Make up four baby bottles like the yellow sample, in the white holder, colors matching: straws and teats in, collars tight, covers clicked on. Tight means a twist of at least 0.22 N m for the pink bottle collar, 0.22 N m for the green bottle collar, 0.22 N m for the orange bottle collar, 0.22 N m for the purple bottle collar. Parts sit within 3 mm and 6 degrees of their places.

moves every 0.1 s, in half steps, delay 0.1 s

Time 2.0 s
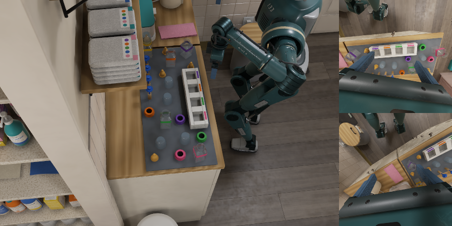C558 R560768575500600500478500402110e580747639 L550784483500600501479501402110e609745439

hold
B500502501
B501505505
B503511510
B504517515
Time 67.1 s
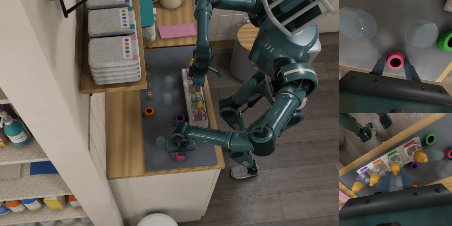C558 R534810477500600500484500401034e544754551 L516848414501600500600499510047e584769390

R482466526500502500500 L512412525500494500500
R463476551500504500500 L520410542500492500500
R445486571500506500500 L525412554498492498500
R434490582500508500500 L531418563500492498500
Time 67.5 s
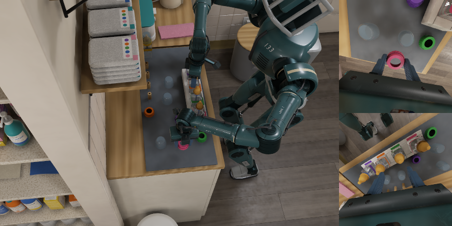C558 R527805486499600500482500402065e543752560 L520829422501600499599500515047e587761389

R434492586500508498500e498498568 L534426571500490500500e503462510
R432492586500510500500 L535430575500488500500e499460514
R432494586500510500500 L537436582500490498500e494462518
R432496588502510500500 L539442584500490498500e490464521
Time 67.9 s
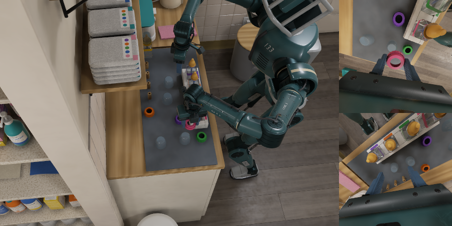C558 R512803505500600500475500403065e543752574 L527814438500600499597500523047e587753392

R432496588502510500500 L539452584500492498500e488464525
R432496586500510500500 L539460580500492500500
R434498586500510500500 L532482565500494500500
R432500586500510500500 L524500548
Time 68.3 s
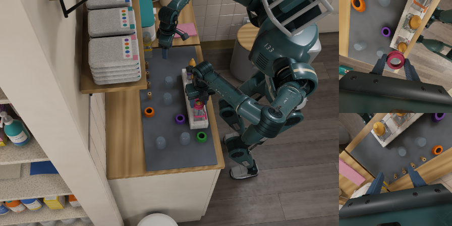C558 R498802524500600500468500405065e543755583 L536806454500600498596500528047e584746397

R432500584500510500500 L512508527502498498500
R432500584502508502500 L503504508
R434502582502508502500
R439504579500506500500
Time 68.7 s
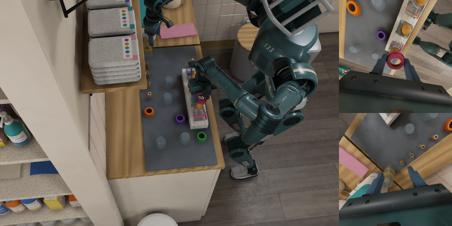C558 R483803543500600500461500408065e543757586 L537807458501600499596499529047e583746398

R450506566500504500500
R463510549502504500500
R480508524
hold
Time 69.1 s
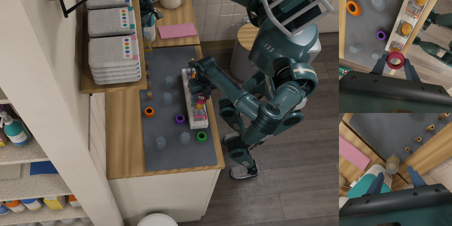C558 R475804554501600500459501409065e542760585 L537807458501600499596499529047e583746398

R498498500500500502500
hold
L500504500
L500520500
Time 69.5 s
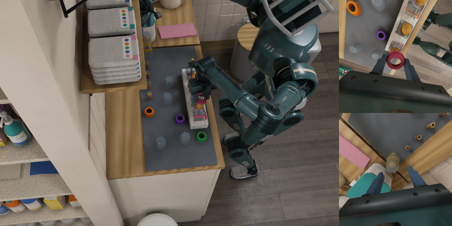C558 R475804554500600500459500409065e542759585 L537807458501600499596499529047e583746398

L500540500
L500556500
L500562498
L500550500
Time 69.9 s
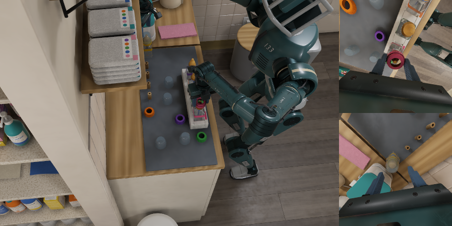C558 R475804554500600500459500409065e542759585 L537818458501600499596499529047e581750398

L500530500e494504503
L500516500
L500504500
hold
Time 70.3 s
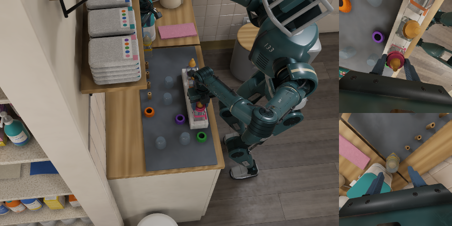C558 R475804554500600500459500409065e542759585 L537821458501600499596499529047e580751398

hold
L498504500500544500500
L498504500500588500500
L500504500500606500500
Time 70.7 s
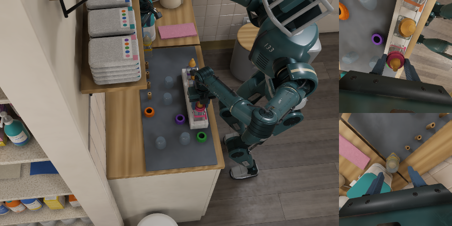C558 R475804554500600500459500409065e542759585 L537821458501600499600499498047e580752397

L500504500500606500500e498510498
L500504500500608498500
R500500500 L500504500500608498500
L500504498500608498500e498512496
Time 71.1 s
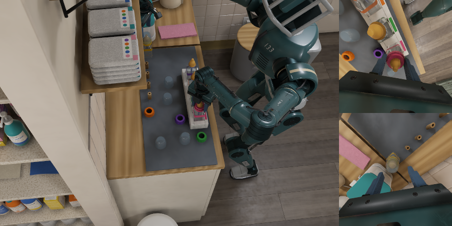C558 R475804554500600500459500409065e542759585 L537822458501600499569499428047e579755397

L500504498500608498500
L500504500500608498500
L500504500500608498500e498510498
L500504498500608498500
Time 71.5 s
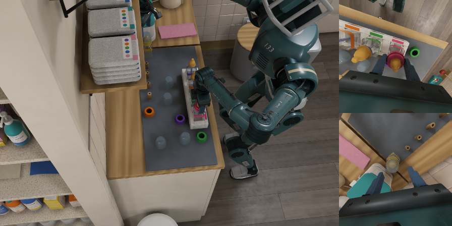C558 R475804554500600500459500409065e542759585 L537822458500600499497499400047e579757396

L500504498500608498500
L500504500500608498500e496508500
L500504500500606498500
L500504500500606498500
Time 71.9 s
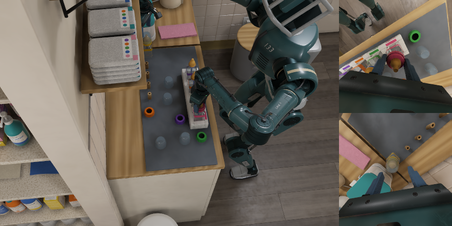C558 R475804554500600500459500409065e542759585 L537822458501600499427500432047e579759395

L500504498500608498500e498510500
L500504498500608498500
L500504498500608498500
L500504498500608498500e498506500
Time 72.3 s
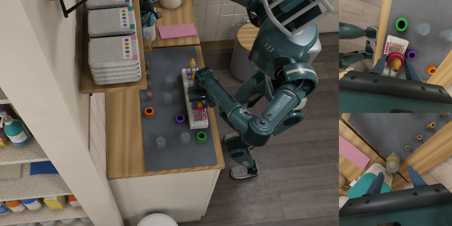C558 R475804554500600500459500409065e542759585 L537822458501600499400501505047e579762395

L500504498498608498500
L500504498498608500500
L502504498500606498500
L500504498500606498500e500506498
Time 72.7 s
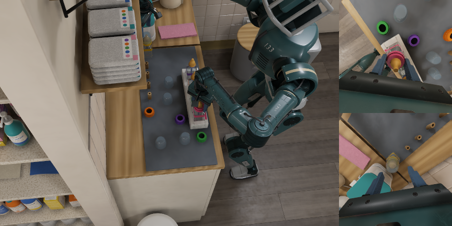C558 R475804554500600500459500409065e542759585 L537822458500600499433501574047e578763395

L500504498498608498500
L500504498498608498500
L500504498498608498500e496508502
L500504498498608498500
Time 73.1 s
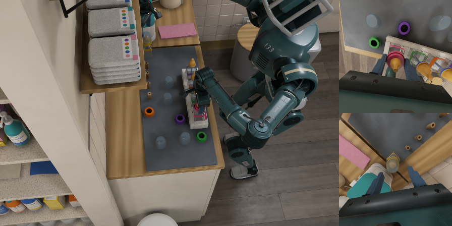C558 R475804554500600500459500409065e542759585 L537822458501600500506500600047e578765395

L500504498498604498500e498504500
L500504498498582500500
L500504498500556500514
L500504498500534500510
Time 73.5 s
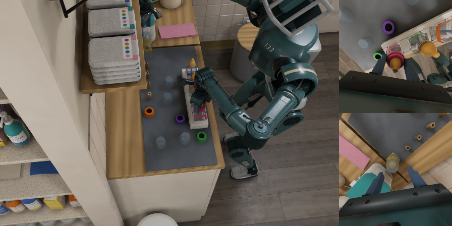C558 R475804554500600500459500409065e542759585 L537822458501600499562500579049e578766394

L500504498498512500500
L500500500498464500500
L500498500500416500500e502490500
L500498500500392502500
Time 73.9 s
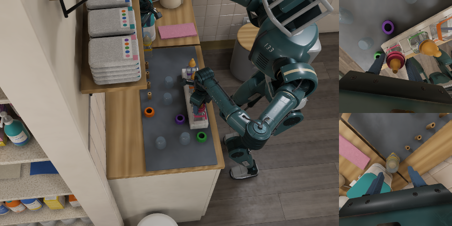C558 R475804554500600500459500409065e542759585 L537823458501600499541501591057e578765395

L500500500498388502500
L500502500500388502500e500490504
L498500500500388502500
L500498500500388502500
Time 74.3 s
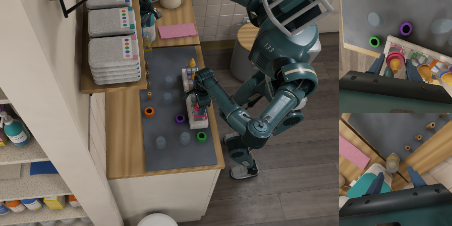C558 R475804554500600500459500409065e542759585 L537823458500600499451501587057e578764395

L500500500500388500500e500492502
L500500500500390500500
L500500500500388502500
L500500500500388502500e502490502
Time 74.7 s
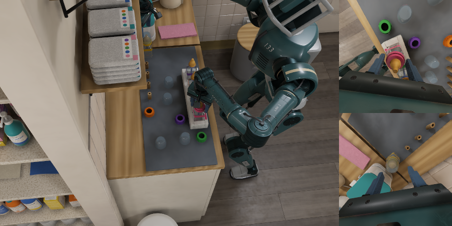C558 R475804554500600500459500409065e542759585 L537823458501600499405501532057e578762395

L500500500500392500500
L500500500500418500500
L500500500498446500481
L500500500500468500500
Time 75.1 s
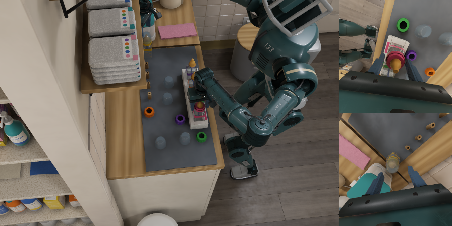C558 R475804554500600500459500409065e542759585 L537823458501600499404500471057e578761395

L500500500500482500500
L500500498500492500500
hold
hold
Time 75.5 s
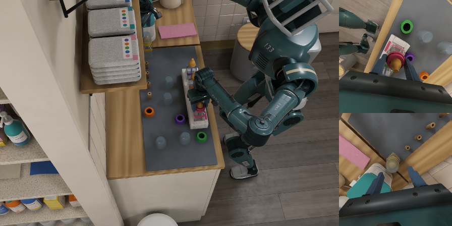C558 R475804554500600500459500409065e542759585 L537823458501600499407500463048e579761395

L500500500
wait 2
L500500500500546500500e500500500
L500500500500592500500
L500500498500610500500e500504500
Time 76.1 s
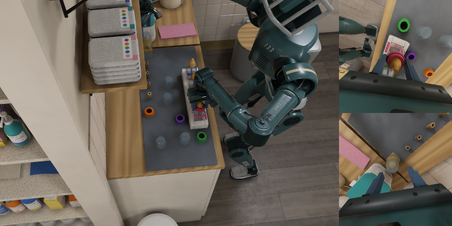C558 R475804554500600500459500409065e542759585 L537823458501600499400501496048e578762395

L500502498500610498500
L500502498500612498500
L500502500498612498500e498506498
L500502500498612498500
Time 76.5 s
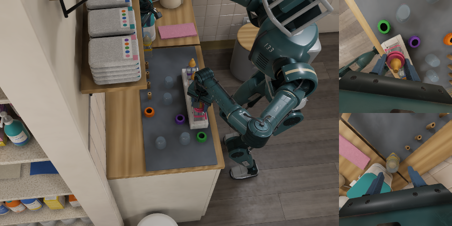C558 R475804554500600500459500409065e542759585 L537823458501600499429501571048e578763395

L500502498498610498500
L500502498500612498500e500506498
L502502498500612498500
L502502498498612498500
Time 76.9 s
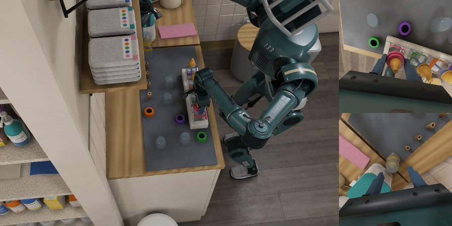C558 R475804554500600500459500409065e542759585 L537823458500600500504500600048e578765395

L500502498498608498500e498504500
L500502498498584498500
L500500498498554500514
L500500498498532500510
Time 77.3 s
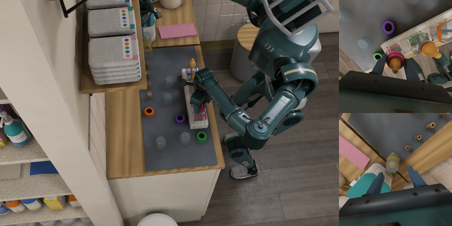C558 R475804554500600500459500409065e542759585 L537823458501600499561500579054e578766394

L500500500500512500500
L500500502500464500500
L500500500500418502500e502492500
L500500500500398502500
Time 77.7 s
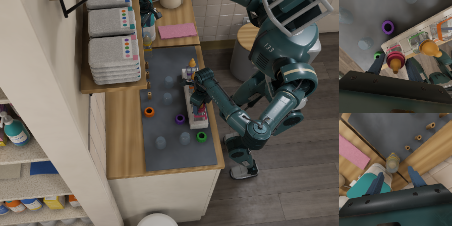C558 R475804554500600500459500409065e542759585 L537823458501600499542501591058e578766395

L500500500500392502500
L500500500500392500500e502490500
L500500500500392500500
L500500502498392502500
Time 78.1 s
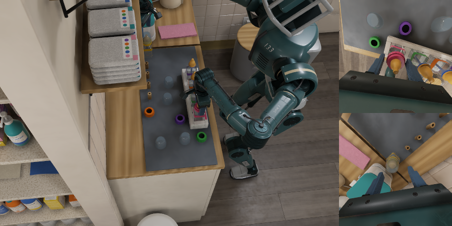C558 R475804554500600500459500409065e542759585 L537823458501600499464501593058e578764395

L500500500498392502500e500492502
L500500500500392502500
L500500500500392500500
L500500500500394500500e500488504
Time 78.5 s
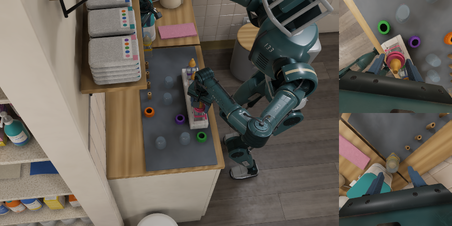C558 R475804554500600500459500409065e542759585 L537823458501600499408501539058e578763395

L500500500500392502500
L500498500500392502500
L500500500500392500500
L500500500500392500500e500490504
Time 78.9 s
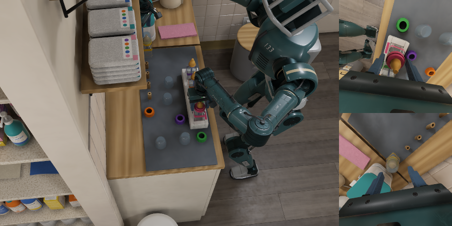C558 R475804554500600500459500409065e542759585 L537823458501600499408500461058e579761395

L500500500500392502500
L500500500500392502500
L500500500500392500500e502488502
L500500500500394500500
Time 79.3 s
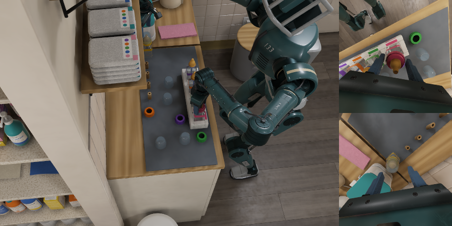C558 R475804554500600500459500409065e542759585 L537823458501600499465499406058e579759396

L500500500498394502500
L500500500498392502500e500488504
L500500500500392502500
L500500500502392500500
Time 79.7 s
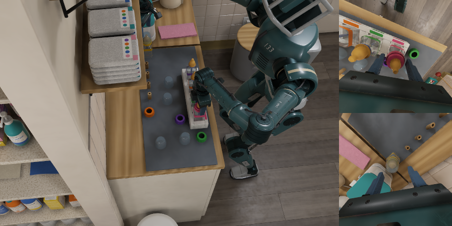C558 R475804554500600500459500409065e542759585 L537823458500600498542498409058e579757396

L500500500500396500500e502488504
L498500500500420502500
L500500502500446502481
L502500500500468500500
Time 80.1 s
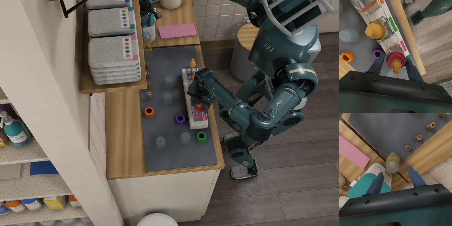C558 R475804554500600500459500409065e542759585 L537823458500600499587499450052e579755397

L500498500500482500500
L500500500500492500500
L500500500
hold
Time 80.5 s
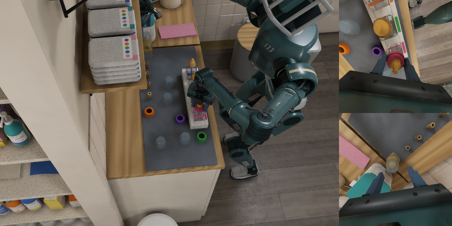C558 R475804554500600500459500409065e542759585 L537823458501600499590499457047e579755397

L500500500500500500500
L500500500500506500500
L500500500500544500500
L500500500500586498500e498506498
L500500500500606498500
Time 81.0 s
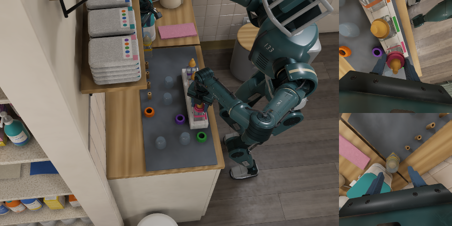C558 R475804554500600500459500409065e542759585 L537823458500600499579499438047e579756396

L500500500500608498500
L500500498500610498500e498508500
L500500498500610498500
L502500498500608498500
